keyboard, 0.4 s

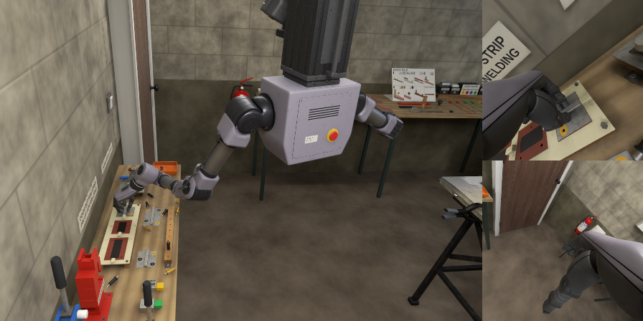R 387 676 1807, 0 100 0, -46 0 89, 96, tips 15 -12 123, 26 105 124, 5 106 125, -16 106 122, -40 102 103. L -464 1002 1394, -3 100 -1, 99 3 11, 8, tips 15 -33 124, 21 -56 125, 5 -56 125, -12 -43 56, -28 -40 51. Base. Camera 1892, 3 46 89, 100 -5 0

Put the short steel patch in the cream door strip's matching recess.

L> z8 thumb -2 20 5 index 1 -13 3 middle 0 -11 3
